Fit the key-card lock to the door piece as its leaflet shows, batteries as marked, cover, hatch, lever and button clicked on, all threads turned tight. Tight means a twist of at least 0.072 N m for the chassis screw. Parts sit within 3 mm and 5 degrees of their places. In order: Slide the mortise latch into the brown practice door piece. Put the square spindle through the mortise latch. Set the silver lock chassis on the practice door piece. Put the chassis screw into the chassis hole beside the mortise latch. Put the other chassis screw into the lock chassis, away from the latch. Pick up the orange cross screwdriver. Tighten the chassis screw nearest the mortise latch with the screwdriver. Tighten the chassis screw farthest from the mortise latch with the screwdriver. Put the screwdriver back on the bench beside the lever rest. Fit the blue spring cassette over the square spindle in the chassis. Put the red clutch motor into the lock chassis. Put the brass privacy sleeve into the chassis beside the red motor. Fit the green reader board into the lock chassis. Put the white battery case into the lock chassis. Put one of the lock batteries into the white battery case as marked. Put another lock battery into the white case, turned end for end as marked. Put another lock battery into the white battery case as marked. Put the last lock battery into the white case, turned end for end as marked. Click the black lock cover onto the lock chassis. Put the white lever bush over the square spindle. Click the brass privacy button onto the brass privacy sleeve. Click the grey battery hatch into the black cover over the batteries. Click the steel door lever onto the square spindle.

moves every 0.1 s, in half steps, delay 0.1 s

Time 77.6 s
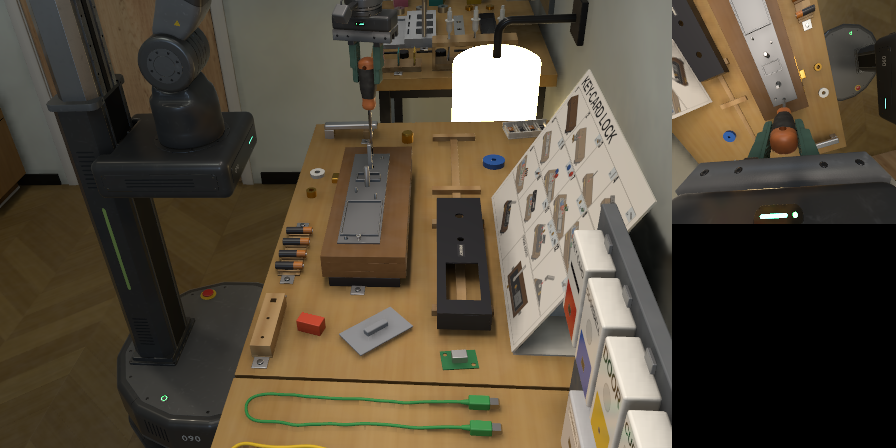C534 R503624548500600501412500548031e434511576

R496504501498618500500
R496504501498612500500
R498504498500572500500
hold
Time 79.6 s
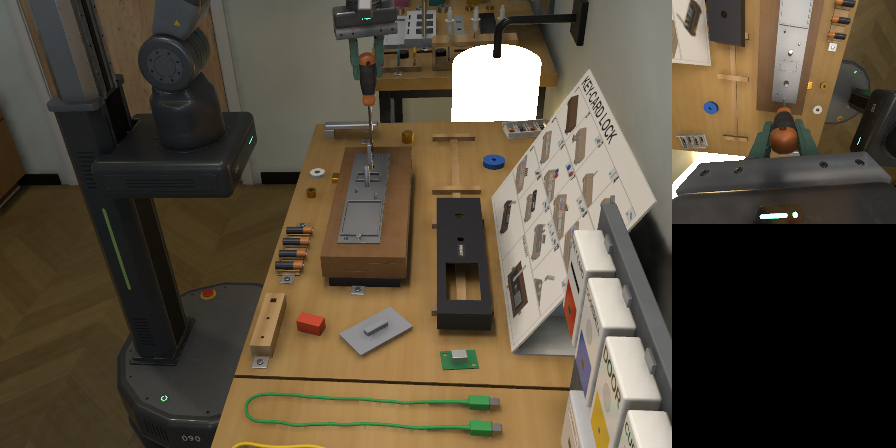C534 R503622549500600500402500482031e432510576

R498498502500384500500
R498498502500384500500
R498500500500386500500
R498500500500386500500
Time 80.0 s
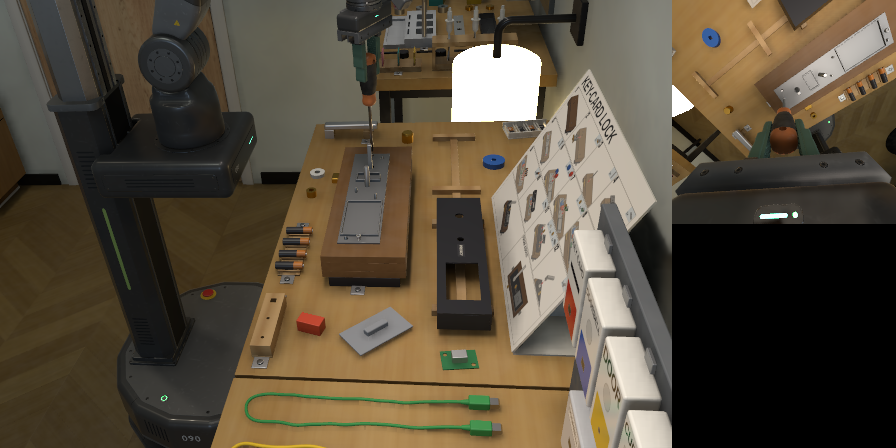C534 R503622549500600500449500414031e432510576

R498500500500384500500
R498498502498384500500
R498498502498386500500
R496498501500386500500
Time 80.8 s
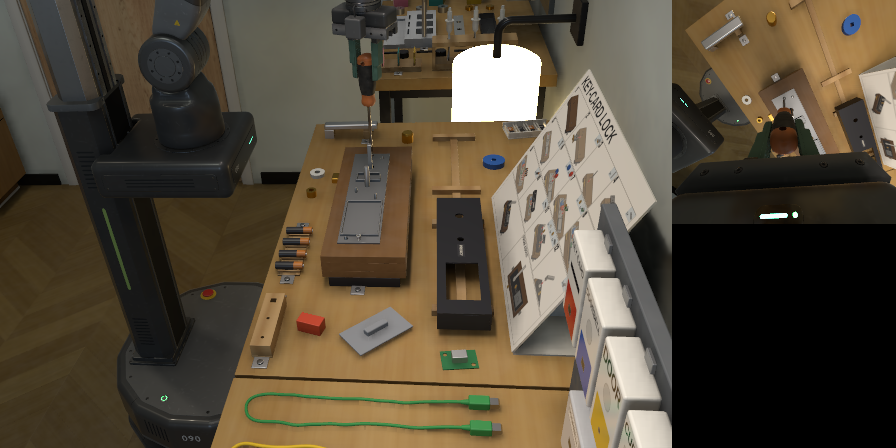C534 R503623549500600500586500449031e432510576

R498508500500432500500
R498514500500482500500
R498510500500542500500
R498504500500590500500
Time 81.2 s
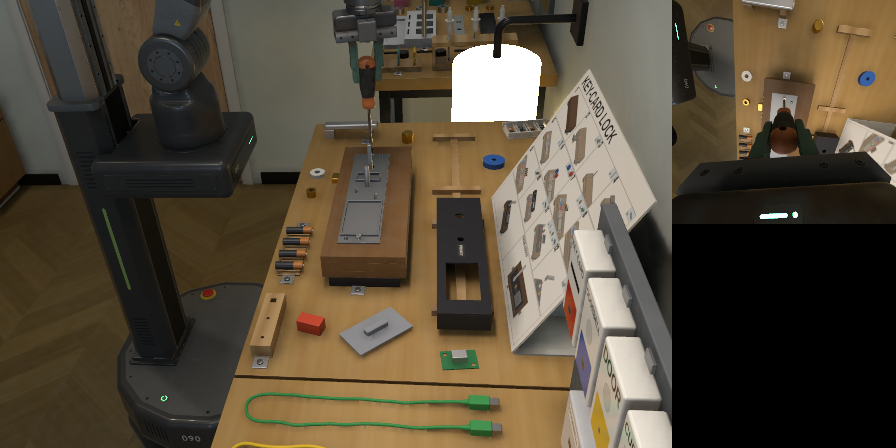C534 R503624549500600500600500507031e433511576

R498504500500614500500
R500504500500618500500
R500504500500618500500
R500504500500618500500
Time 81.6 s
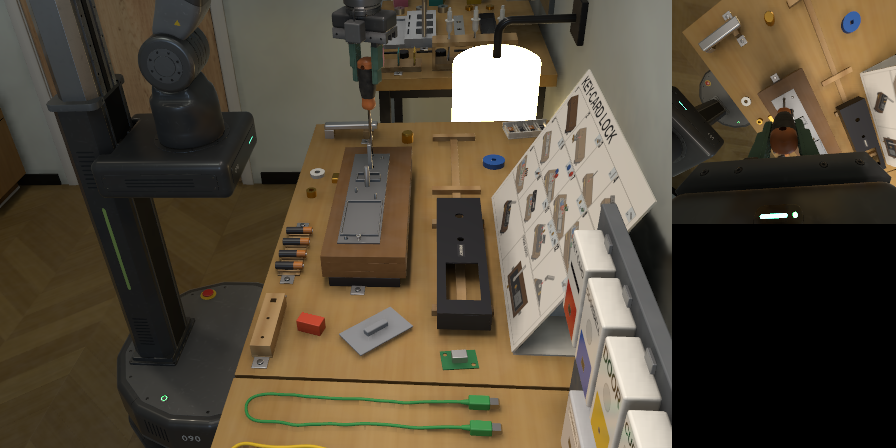C534 R503624549500600500579500439031e433511576

R500504500500618500500
R500504500500618500500
R500504500500618500500
R500504498500618500500
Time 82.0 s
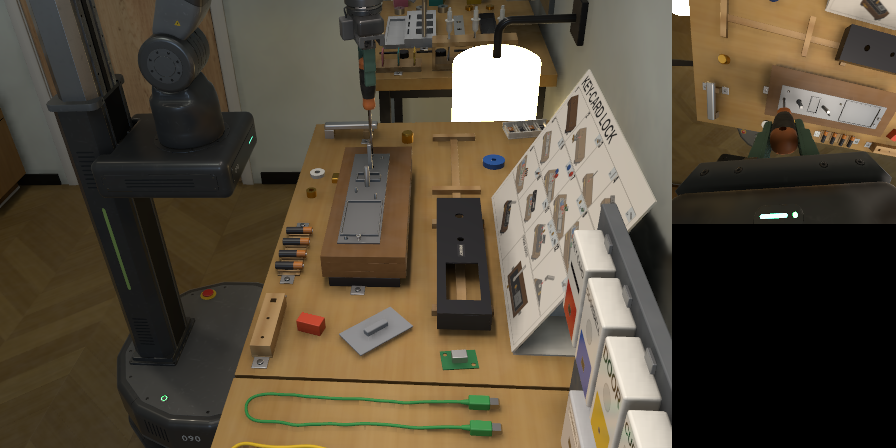C534 R503624549500600500506500400031e434511576

R500504498500620500500
R498504498500620500500
R498504498498618500500
R498504498498618500500
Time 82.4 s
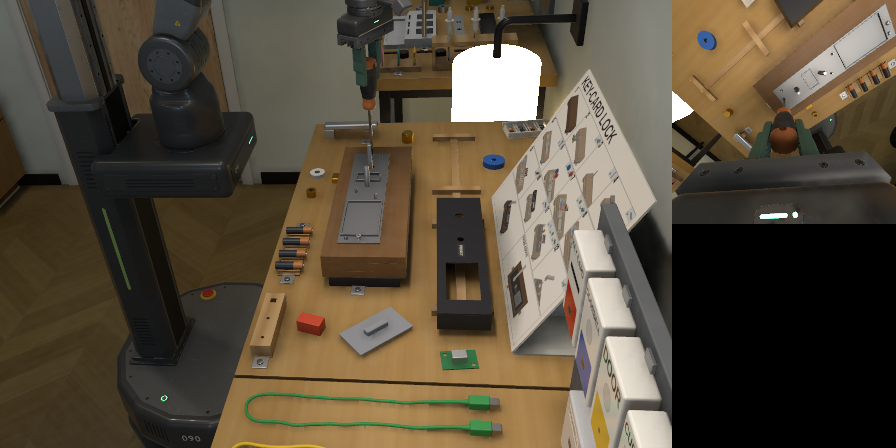C534 R503624549500600500428500430031e434511576

R498504498498618500500
R498504498500618500500
R498504498498618500500
R498504498498618500500
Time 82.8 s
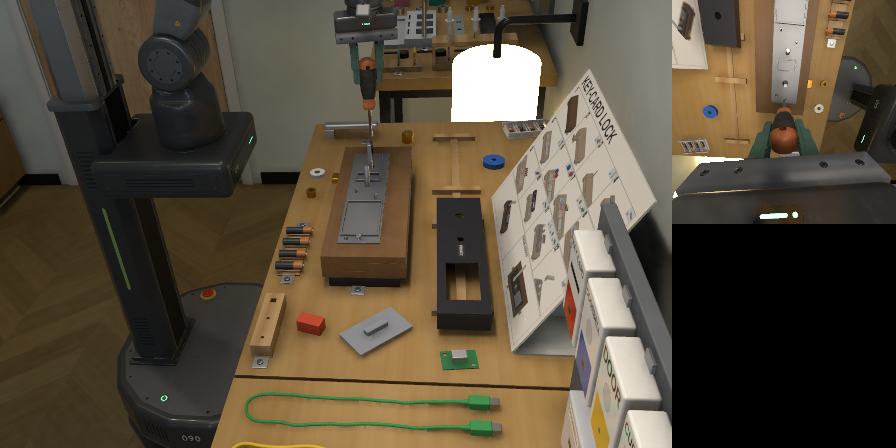C534 R503624549500600500400500497031e434511576

R496504501498618500500
R496504499498620500500
R496504501498618500500
R496504501500610500500
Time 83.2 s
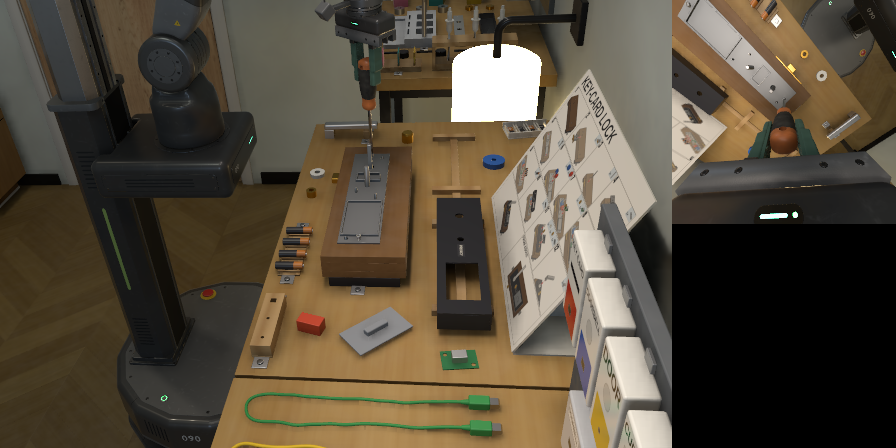C534 R503625549500600500440500580031e434511576

R498504500498572500500
hold
hold
R498504498500502500500
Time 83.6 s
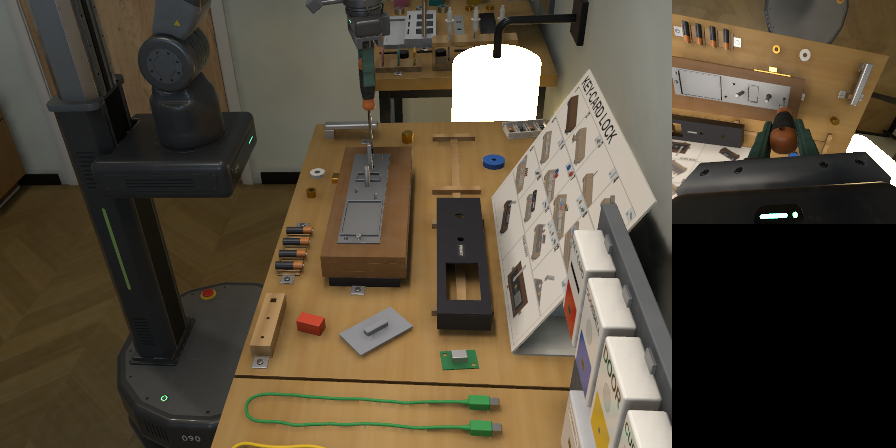C534 R503625549500600500488500599031e433511576

hold
hold
R498496500498496500500
R498488500498482500500
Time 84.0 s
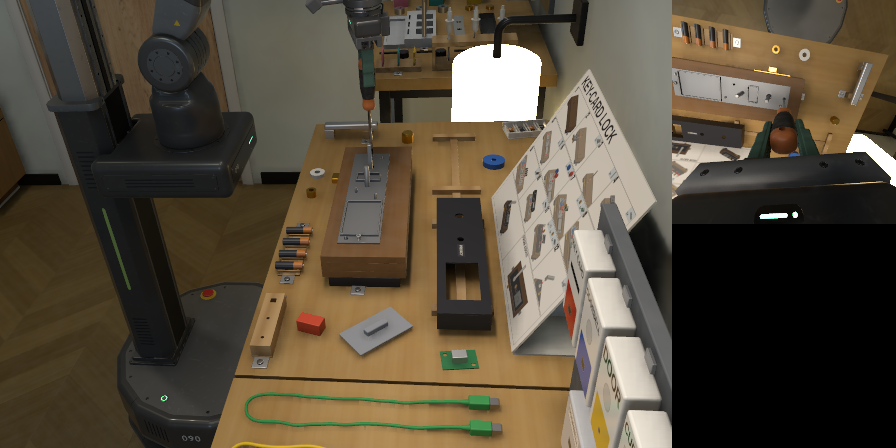C534 R502625549501600500489500599031e433511576

R500486500498446500500
R500490500500408502500
R500496500500390502500
R500498500500386500500
